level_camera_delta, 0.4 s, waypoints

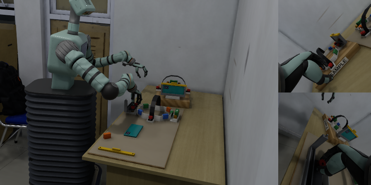R 18 631 1739, 0 100 0, 72 0 70, 17, tips 13 22 105, 18 51 106, 3 52 105. L 58 530 2073, 30 95 -5, -94 31 16, 26, tips 13 -20 104, 18 -58 105, 3 -59 106. Base. Camera 685, 2 30 95, 100 -6 0

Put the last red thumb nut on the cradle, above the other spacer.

R500500499500500500486t499500500i500499500m500499500 L505489486500500500490t500495500i500505500m500506500 B500501500
